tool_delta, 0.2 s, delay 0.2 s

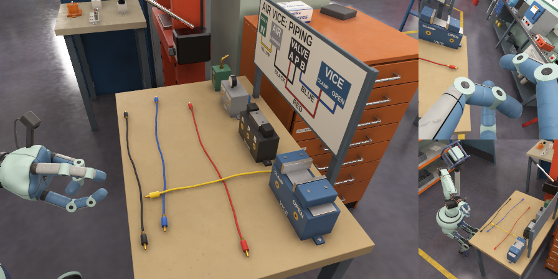R -187 397 363, 99 15 2, 1 2 -100, 36, tips 0 29 103, 21 12 147, -21 12 147. Base. Camera 711, 0 64 76, 100 -1 0

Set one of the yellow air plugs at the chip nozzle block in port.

R501507517496493482499t500500500i500500500m500500500
